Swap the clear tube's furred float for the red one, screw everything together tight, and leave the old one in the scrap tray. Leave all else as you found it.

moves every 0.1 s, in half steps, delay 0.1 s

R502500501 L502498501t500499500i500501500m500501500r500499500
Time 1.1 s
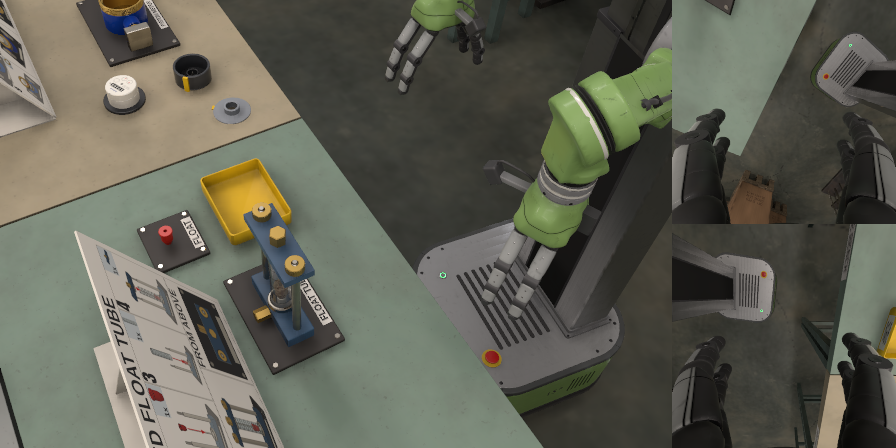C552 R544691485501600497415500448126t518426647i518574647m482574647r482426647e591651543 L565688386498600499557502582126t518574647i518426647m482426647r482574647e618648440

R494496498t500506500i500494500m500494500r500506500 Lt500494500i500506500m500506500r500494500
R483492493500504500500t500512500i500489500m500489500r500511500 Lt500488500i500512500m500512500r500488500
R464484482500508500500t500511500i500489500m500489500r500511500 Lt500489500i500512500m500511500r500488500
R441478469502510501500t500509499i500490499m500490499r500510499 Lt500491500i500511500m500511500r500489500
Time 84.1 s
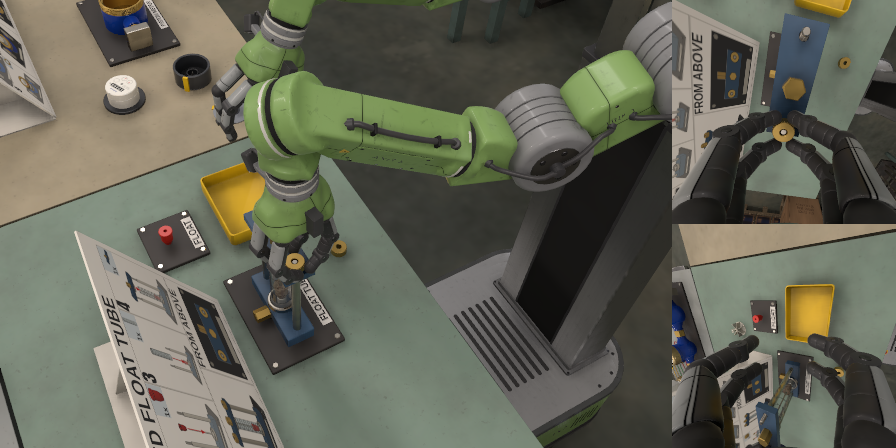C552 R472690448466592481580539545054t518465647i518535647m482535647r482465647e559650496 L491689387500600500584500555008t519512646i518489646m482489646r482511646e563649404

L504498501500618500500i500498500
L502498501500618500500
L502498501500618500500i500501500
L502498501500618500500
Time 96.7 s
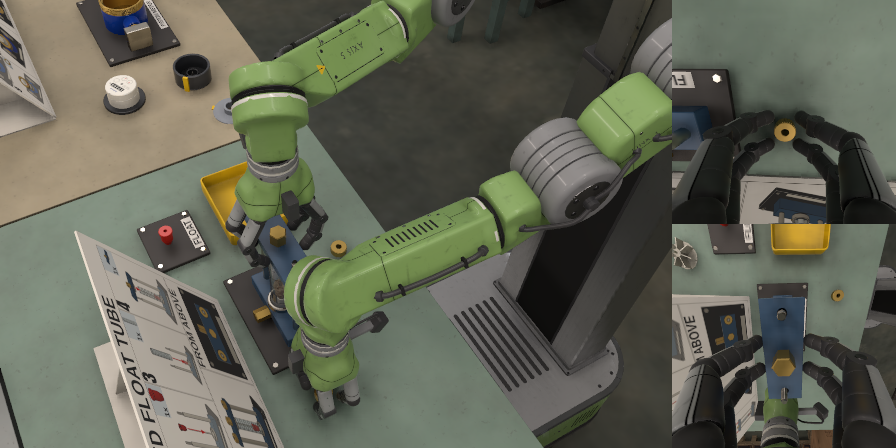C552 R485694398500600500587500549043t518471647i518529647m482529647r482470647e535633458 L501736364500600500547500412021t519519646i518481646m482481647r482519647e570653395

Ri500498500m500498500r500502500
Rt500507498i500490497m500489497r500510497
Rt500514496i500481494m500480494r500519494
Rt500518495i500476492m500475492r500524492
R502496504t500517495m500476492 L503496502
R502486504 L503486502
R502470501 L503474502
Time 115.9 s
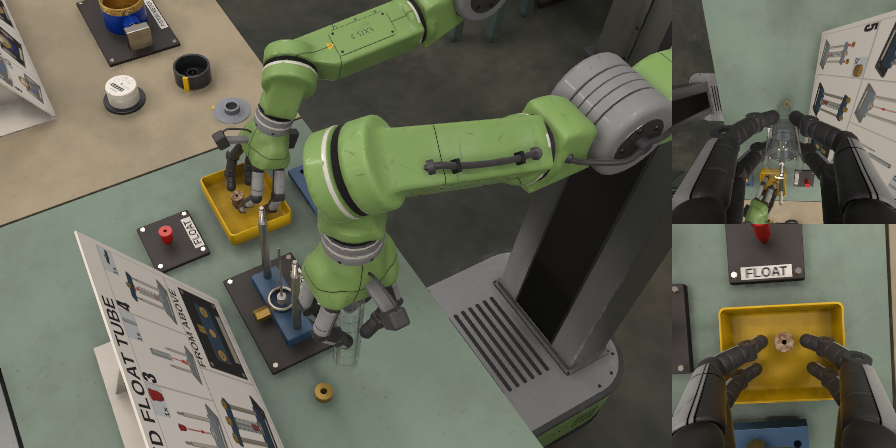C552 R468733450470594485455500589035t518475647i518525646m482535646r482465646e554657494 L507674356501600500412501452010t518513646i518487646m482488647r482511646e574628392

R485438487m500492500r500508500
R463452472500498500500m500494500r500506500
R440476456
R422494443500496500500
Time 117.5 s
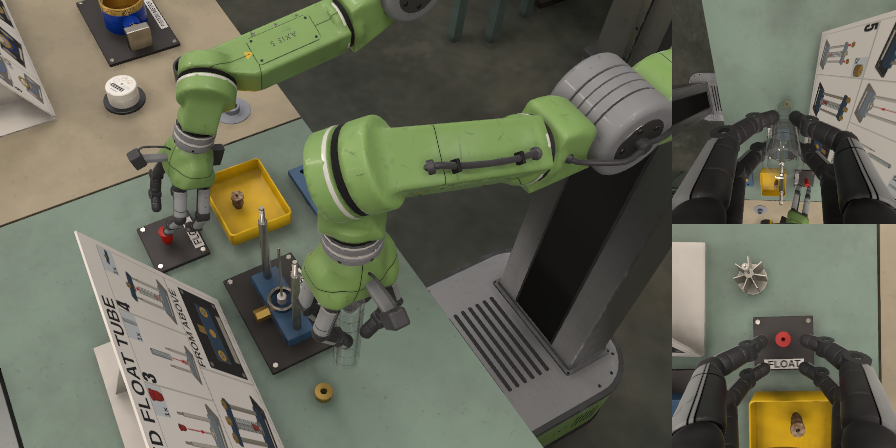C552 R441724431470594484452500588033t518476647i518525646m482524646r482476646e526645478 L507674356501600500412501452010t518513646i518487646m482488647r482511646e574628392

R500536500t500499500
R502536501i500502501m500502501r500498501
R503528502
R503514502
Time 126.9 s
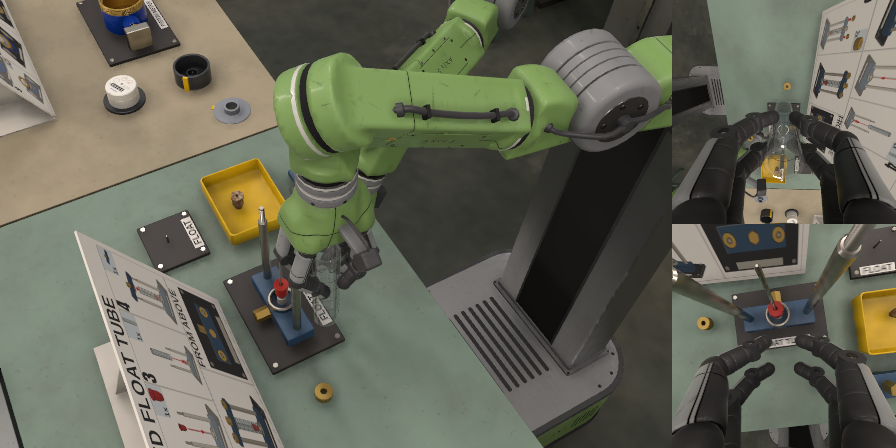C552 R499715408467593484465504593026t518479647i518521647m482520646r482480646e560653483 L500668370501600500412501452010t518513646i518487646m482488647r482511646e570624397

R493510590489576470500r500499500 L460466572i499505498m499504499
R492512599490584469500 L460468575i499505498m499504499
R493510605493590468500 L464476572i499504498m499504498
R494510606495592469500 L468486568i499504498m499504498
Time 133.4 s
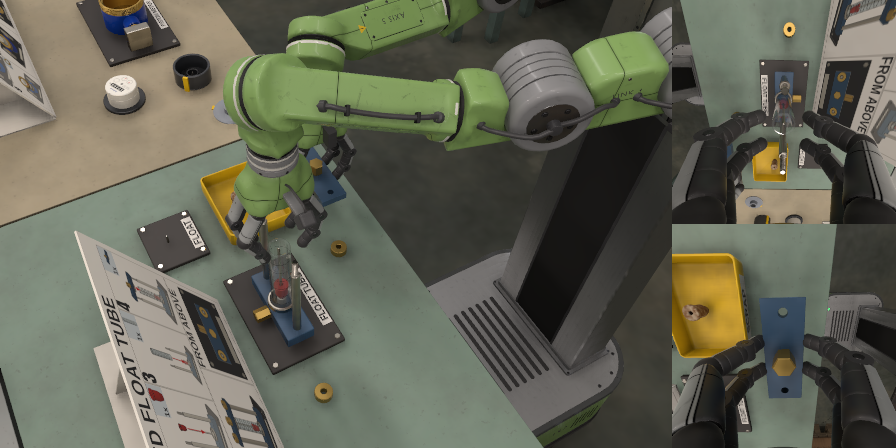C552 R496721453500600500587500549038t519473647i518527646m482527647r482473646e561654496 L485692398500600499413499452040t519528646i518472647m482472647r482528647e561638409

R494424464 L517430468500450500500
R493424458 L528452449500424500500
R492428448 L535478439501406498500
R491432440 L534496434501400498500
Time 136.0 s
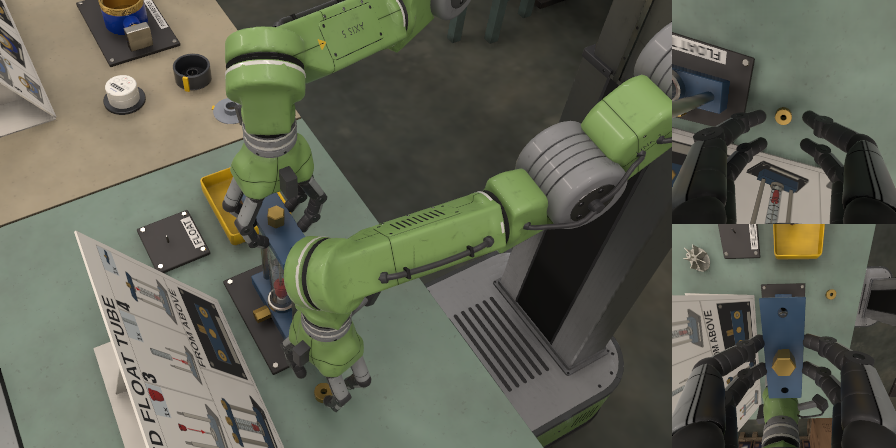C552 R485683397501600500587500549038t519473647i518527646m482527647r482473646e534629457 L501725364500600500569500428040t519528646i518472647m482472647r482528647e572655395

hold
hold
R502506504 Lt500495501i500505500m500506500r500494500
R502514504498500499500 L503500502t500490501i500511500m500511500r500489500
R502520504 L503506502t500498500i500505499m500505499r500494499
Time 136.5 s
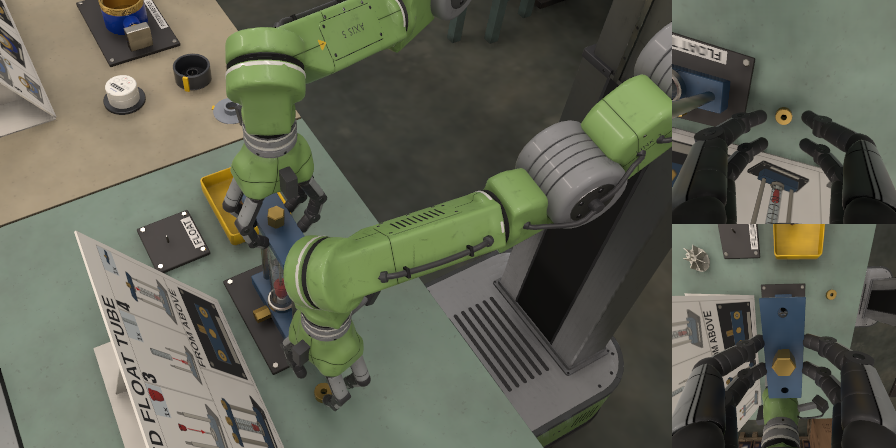C552 R485684398501600500587500549038t519473647i518527646m482527647r482473646e534630457 L501725364500600500569500428035t519525647i518474647m482475647r482525647e572655395

R500518503i501478493m501476492r501523493 L502516504t500492497i500513496m500513496r500486496
R503518502 L500524503t500496500i500503500m500503500r500496500
R503516502 L502528501t500496499i500503500m500504499r500496499
R503520502 L502530501t500492498i500510498m500510497r500490497
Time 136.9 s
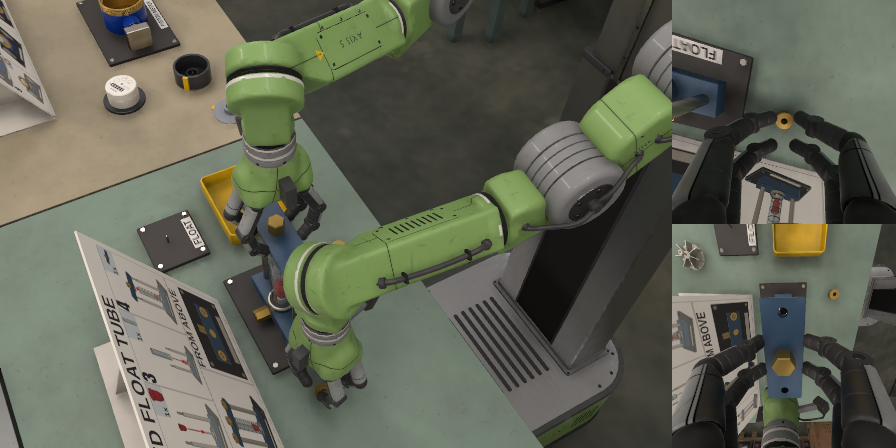C552 R485689398501600499587499549038t519473647i518527646m482527647r482473646e534632457 L501729364500600501569500428017t519517646i518484645m482485645r482515646e572655395

R500522503 L502530501t500499500i500500501m500501500r500499500
R500522503 L503526502t500495499i500507498m500507498r500493498
R502518504 L503520502t500504502i500494502m500493503r500507503
R503508502
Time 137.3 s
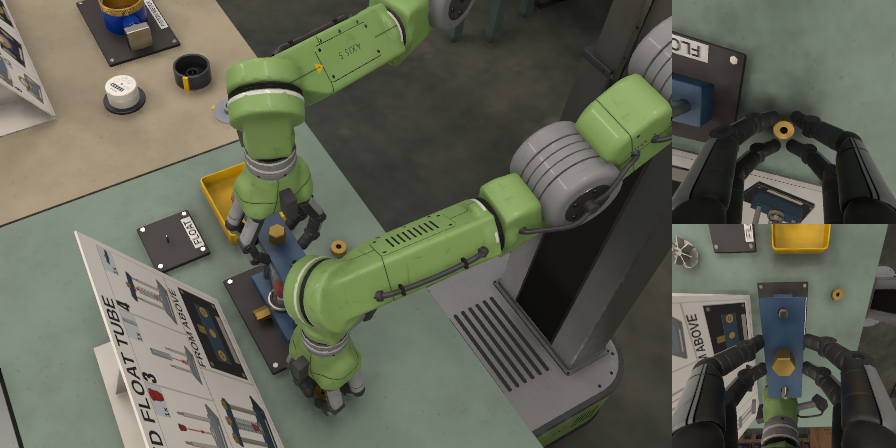C552 R485694398501600499587499549038t519473647i518527646m482527647r482473647e534634457 L501735364500600501569500428008t519513645i518489645m482490644r482510644e570654395

Lr500507502
hold
R502500504t499516494i501478492m501476491r501523492 Lm500499500
R502502504t500512496i501483495m501482494r501518495 Lt500497500i500502500m500503500r500497500
Rt500504499i500494499m500494499r500506499 Lt500495500i500504500m500505500r500495500
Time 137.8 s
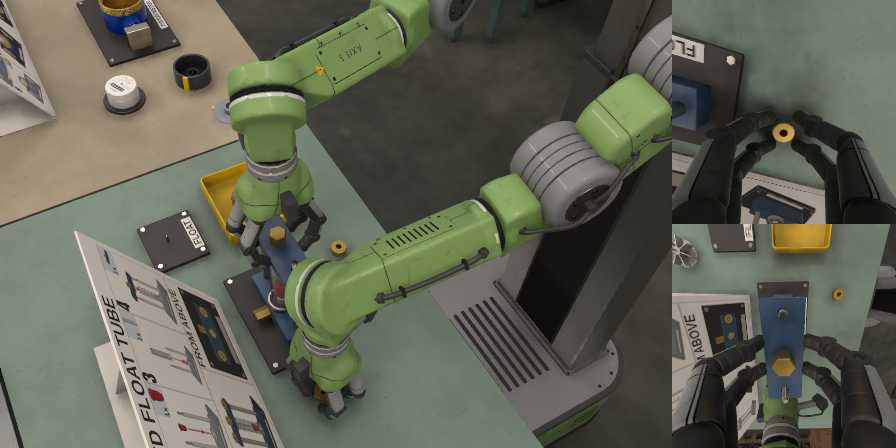C552 R485694398501600499587500549038t518473646i518527646m482527647r482473646e535635457 L501736364500600500569500428017t519517647i518483646m482483647r482517646e570655395

Rt500499500i500501500m500501500r500499500 Li500504500m500505500
Rt500499500i500501500m500501500r500499500 Lt500495500i500504500m500505500r500495500
Rt500498500i500502500m500502500r500499500 Lt500495500i500504500m500505500r500495500
Rt500498500i500502500m500502500r500498500 Lt500495500i500504500m500505500r500495500
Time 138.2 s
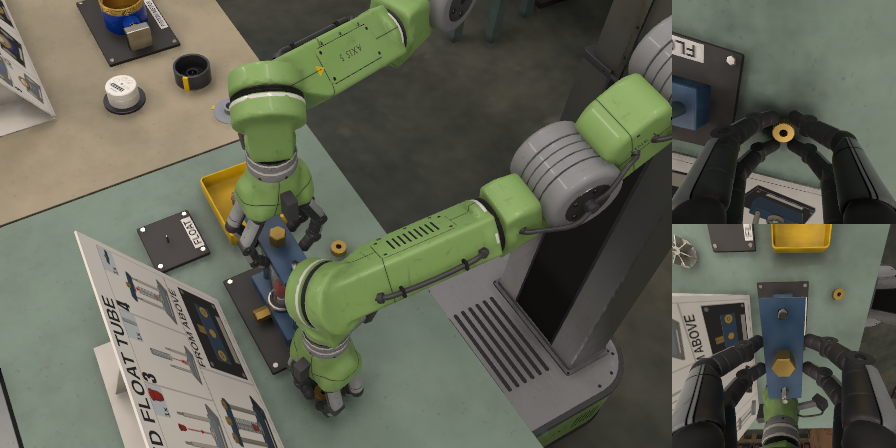C552 R485695398501600499587500549042t518471646i518529646m482529647r482471647e535635458 L501736364500600500569500428007t519510647i518488646m482489647r482511647e570654395

Rt500495500i500505500m500506500r500495500 Lt500495500i500505500m500506500r500495500
Rt500495500i500505500r500494500 Li500505500m500505500r500495500
Rr500496500 Lt499500500i500505500
Lt499498499i500503499m500504498r500496498
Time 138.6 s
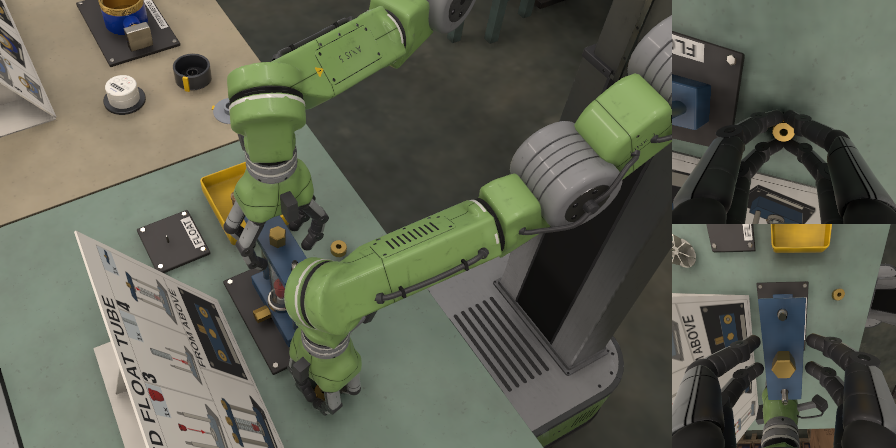C552 R485695398501600499587499549052t518466646i518534646m482534647r482466647e535635458 L501736364500600500569500428000t519506647i518492647m482493648r482507647e570655395

R502496501 Li500503498m500505497
R502488501 L502486501t500496498r500495497
R500476503 L502470501m500505498r500495498
R501460506500498500500 L502448501t500496499i500503499
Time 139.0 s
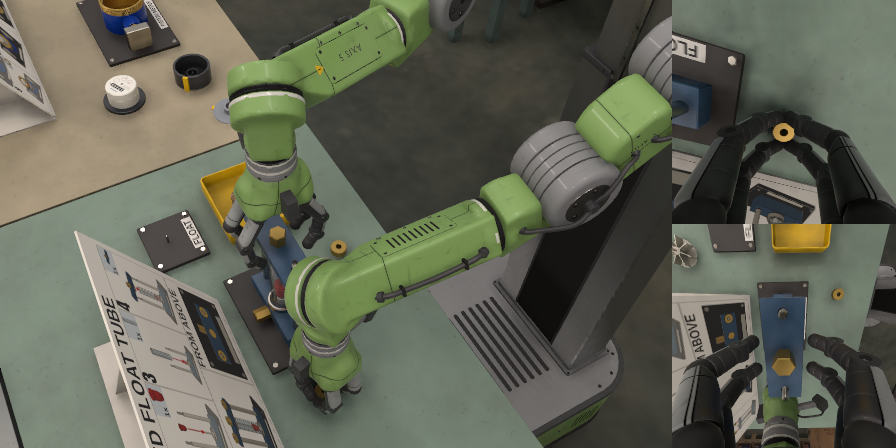C552 R485694398501600499587500549054t518465646i518535646m482535647r482465647e535635457 L501734364500600500569501428000t518506647i518492646m482493647r482507647e570655395

R502448511499496502500 L503434502
R500446522498492503500e504476512 L500424503
R496454534498488506500 L502422504498498499500
R492470550498480510500 L501420506498494499500
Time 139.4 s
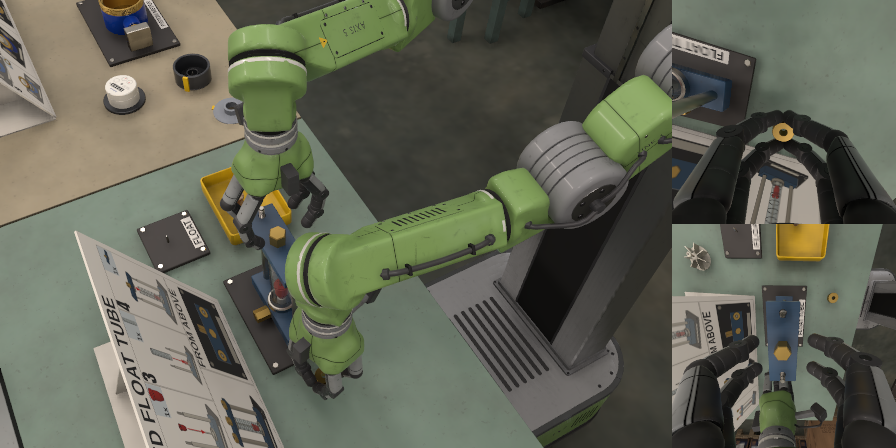C552 R484684400499600498585502552054t518465646i518535646m482535647r482465647e535631459 L501721364499600500569501428000t519505647i518492647m482493647r482507647e572655396

R490484564496474512500 L499420509501488498500
R488502577494468515500 L494418513501478498500
R484514586495464518500 L493414517501464498500
R485522592496462519500 L490414525498446499500
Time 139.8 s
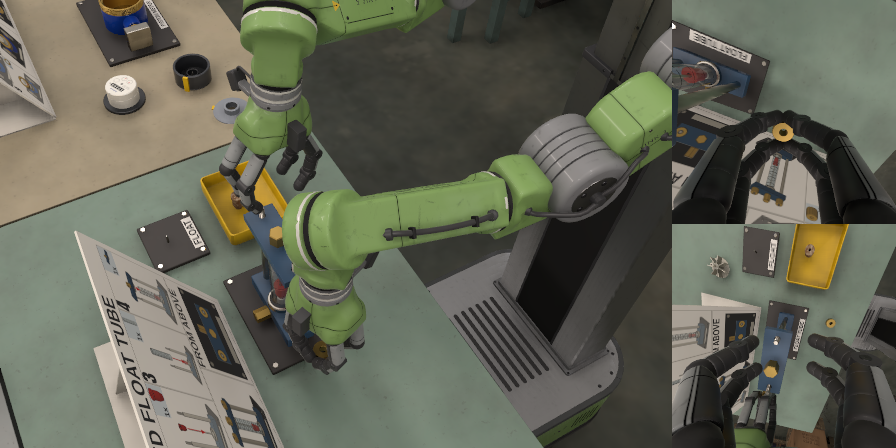C552 R482681411491599494575510565054t518465646i518535646m482535647r482465647e540635470 L501707365499600500575501434000t519505647i518492647m482493647r482507647e572653396

R485522592498462520500 L487416532500430500500
R485524592500464522500 L484426540501416498500
R484524589501464523500 L483436542501406498500
R486524583501466523500 L482448543501400498500
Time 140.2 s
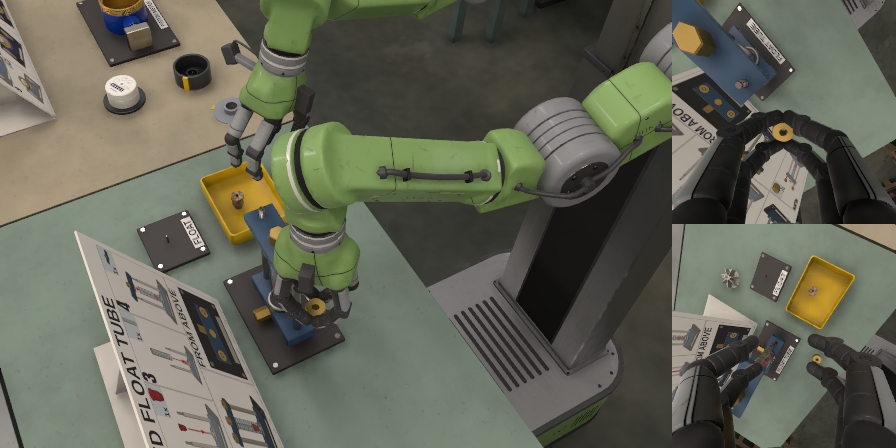C552 R478686432478597487550523584054t518465646i518535646m482535647r482465647e550643485 L498690372500600500599500483000t519505647i518492647m482493647r482507647e569649398

R486522576501470520500 L482458543500400500500
R489522565502474518500 L482468543500402500500e481474516
R491522552502480514500 L485476543500402500500e486474517
R497522532501488508500 L487484540500410500500
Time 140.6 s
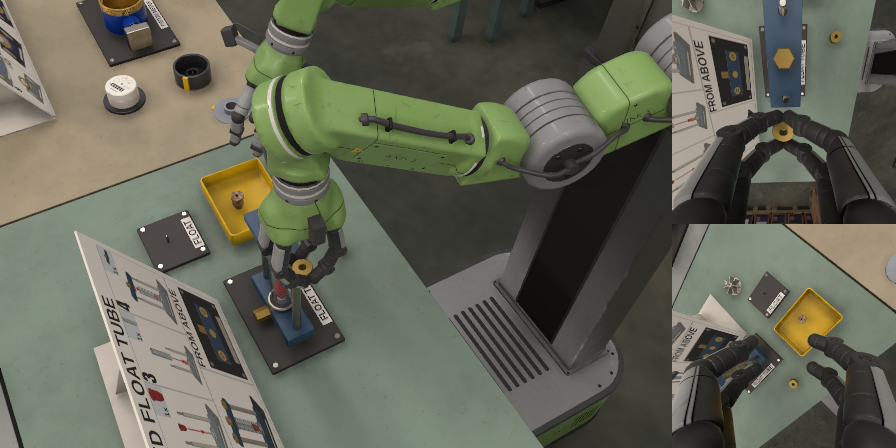C552 R475690445469593482530527591054t518465646i518535646m482535647r482465647e559648495 L494682380500600500590500543000t519505647i518492647m482493647r482507647e564645401

R500522517501494506500 L488494535500422500500
L492508521502450501500
R502506501 L498516510502476501500
L502514501
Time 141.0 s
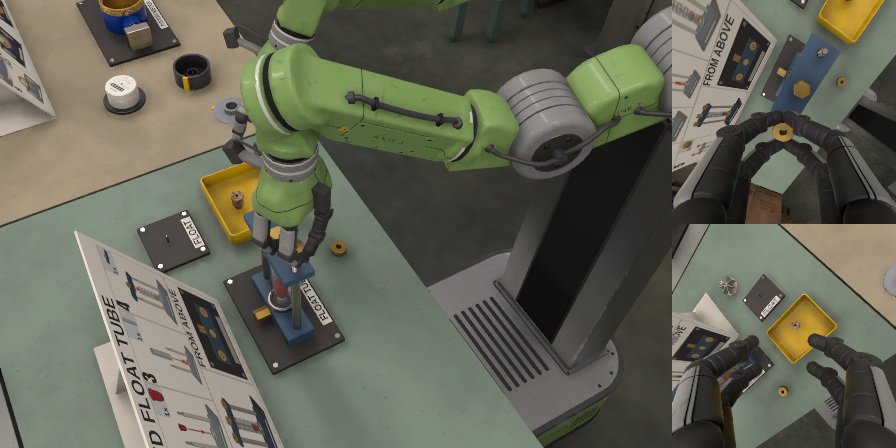C552 R474695449466592481523528593054t518465646i518535646m482535647r482465647e562651498 L491682387500600500554500584000t519505647i518492647m482493647r482507647e562644404

hold
hold
hold
R503498500
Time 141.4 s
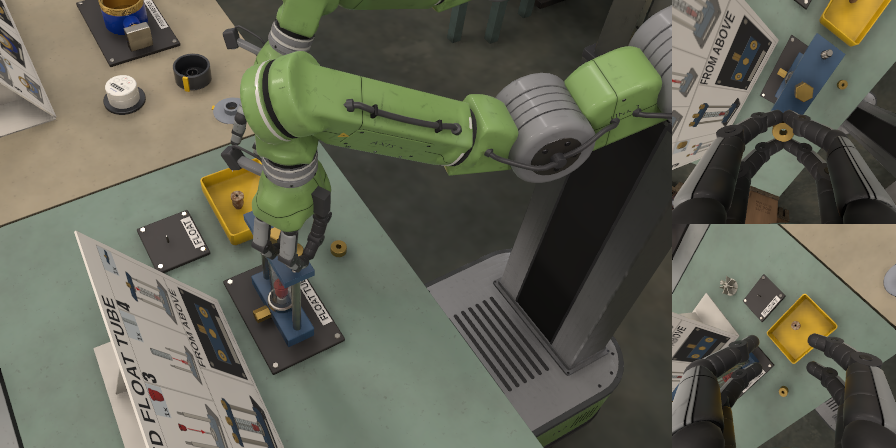C552 R474695449466592481523528593054t518465646i518535646m482535647r482465647e562651498 L491683387500600500553500585000t519505647i518492647m482493647r482507647e562645404

hold
hold
R502498497 L506498499
L506498499
hold
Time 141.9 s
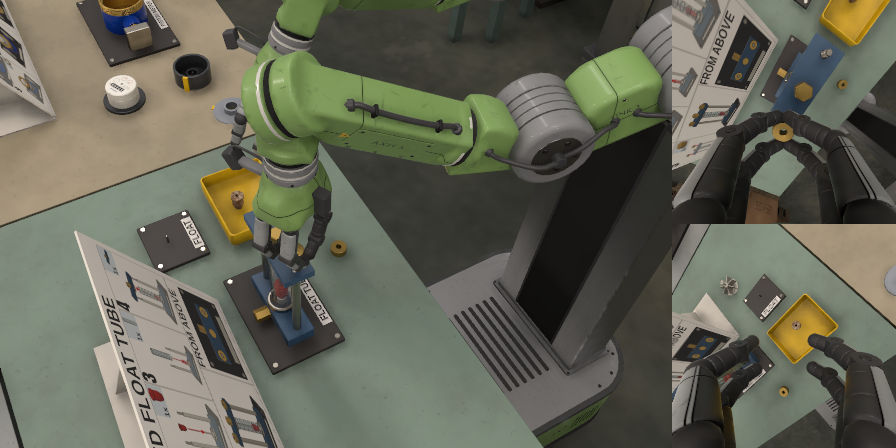C552 R474695449466592481523528593054t518465646i518535646m482535647r482465647e562651498 L491683387500600500553500585000t519505647i518492647m482493647r482507647e562645404

hold
L502506501
L502514501500498500500
L504518501
L504518501
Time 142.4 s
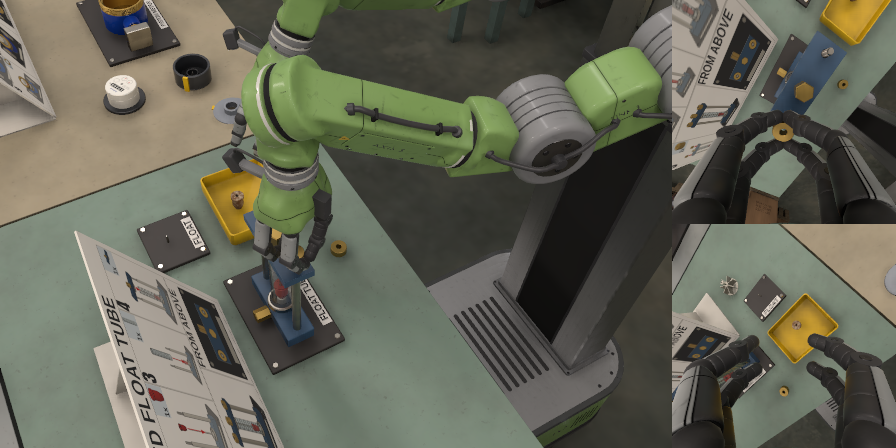C552 R474695449466592481523528593054t518465646i518535646m482535647r482465647e562651498 L491685387500600500553500585000t519505647i518492647m482493647r482507647e563646404

L504518501
L503516500500504500500
L502508501500516500500
L502502501499534502500
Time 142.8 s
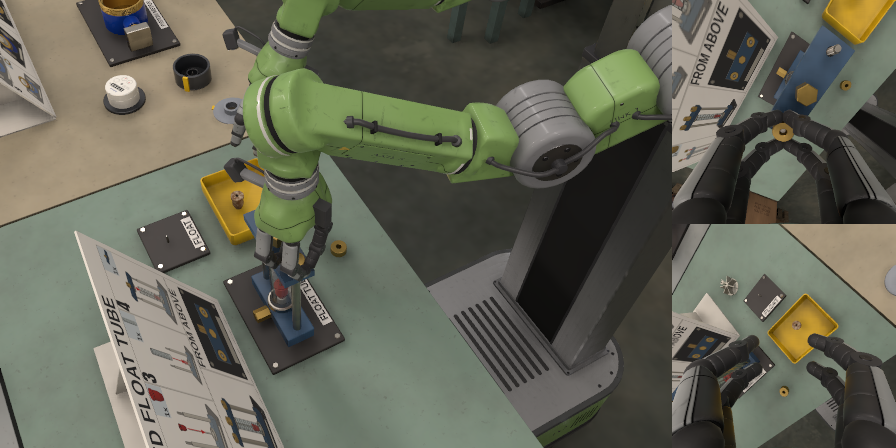C552 R474695449466592481523528593054t518465646i518535646m482535647r482465647e562651498 L491689387500600500553500585000t519505647i518492647m482493647r482507647e563648404

L502498501499568502500
L503498500500598500500
L500498500500614500500
L502498501500616500500
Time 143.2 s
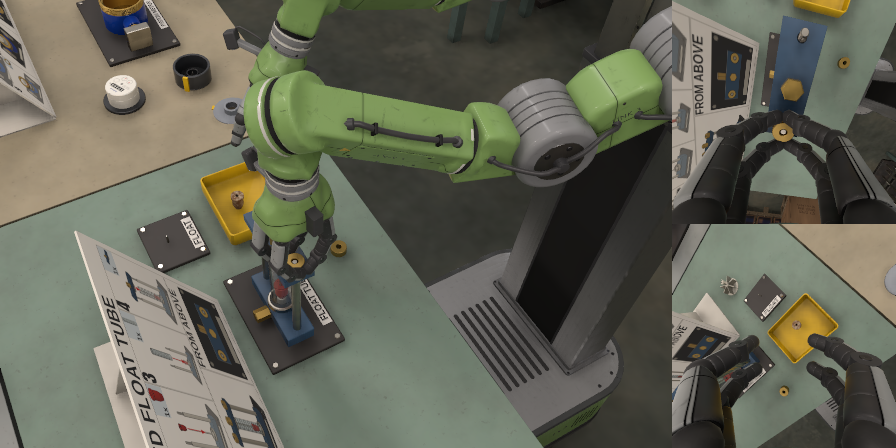C552 R474695449466592481523528593054t518465646i518535646m482535647r482465647e562651497 L491689387500600500584500554000t519505647i518492647m482494647r482507647e564647404

L502498501500616500500
L502498501500616500500
L502498501500618500500
L504500501500618500500
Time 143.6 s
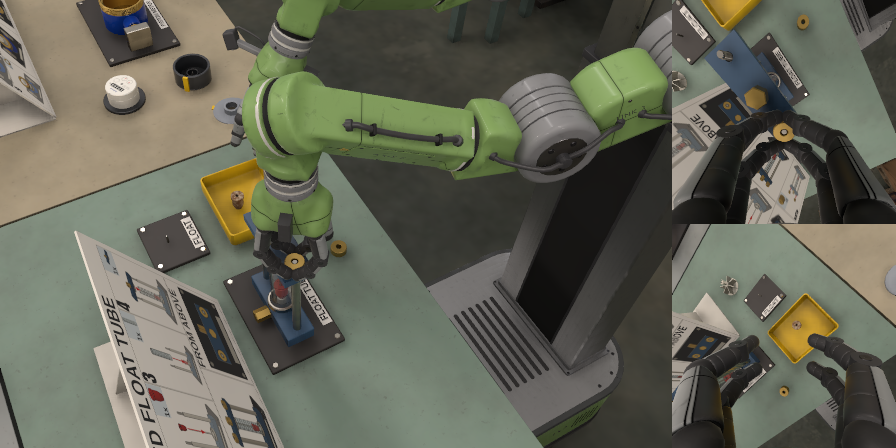C552 R474695449466592481523528593054t518465646i518535646m482535647r482465647e562651497 L491689387500600500597500476000t519505647i518492647m482494647r482507647e564645404

L504500501500616500500
L502498501500616500500
L502498501500616500500
L503498502500618500500
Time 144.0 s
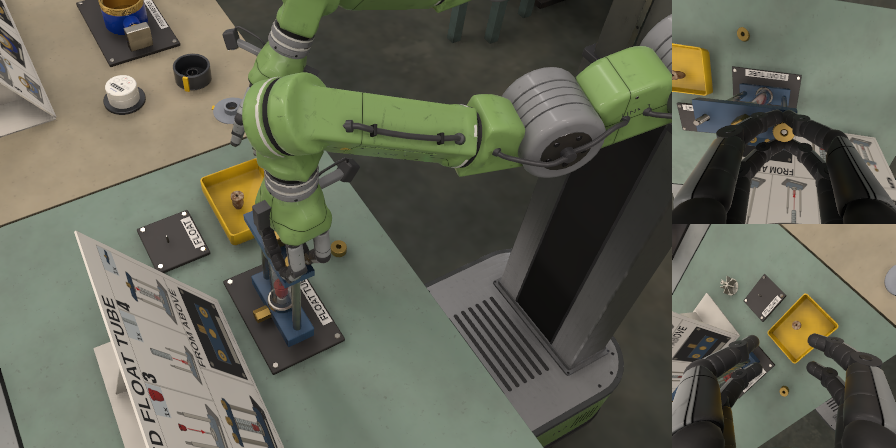C552 R474695449466592481523528593054t518465646i518535646m482535647r482465647e562651498 L491689387500600500547500412000t519505647i518492647m482494647r482507647e565643404

L503498500500618500500
L503498500500618500500e500476500
L503498500500618500500
L503498502500616500500
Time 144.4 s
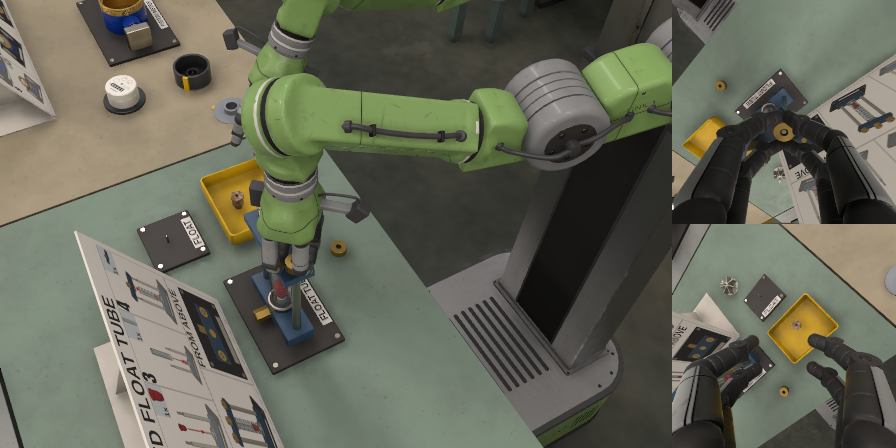C552 R474695449466592481523528593054t518465646i518535646m482535647r482465647e562651498 L491689387500600500467500406000t519504647i518492647m482494647r482507647e565640404

L502498501500616500500
L502498501500616500500
L503498500502618501500
L503498500502618501500
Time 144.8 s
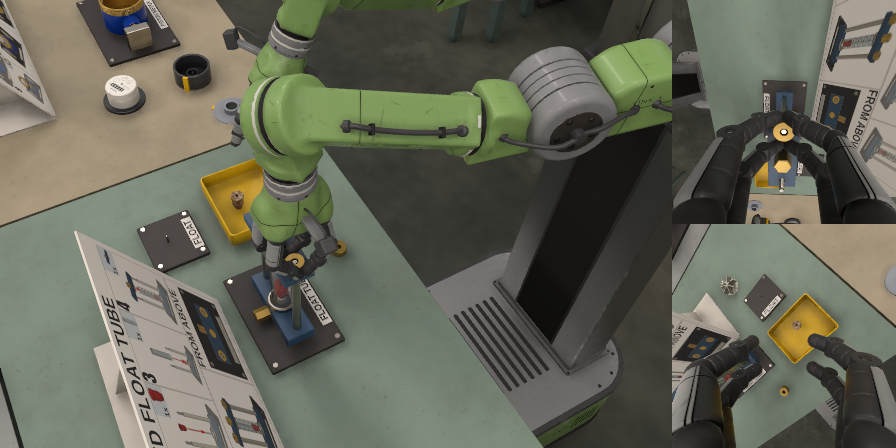C552 R474695449466592481523528593054t518465646i518535646m482535647r482465647e562651498 L491689387501600500408500460000t519504647i518492647m482494647r482507647e565636404

L502500501499616502500
L503500502499616502500
L504498501500616500500m500505498
L503498500500618500500
